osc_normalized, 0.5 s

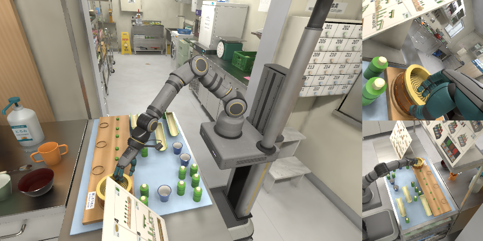R 577 200 84, 10 8 -99, 78 62 13, 28, tips 13 19 104, 18 59 105, 3 59 106. Base. Camera 534 706 651, -25 -81 -54, -97 25 6

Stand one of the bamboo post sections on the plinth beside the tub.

[-0.192, 0.339, 0.082, 0.080, -0.088, -0.081, -0.18, 0.000, -0.031, 0.000, 0.000, 0.031, 0.000, 0.000, 0.037, 0.000, 0.000, 0.000, 0.000]
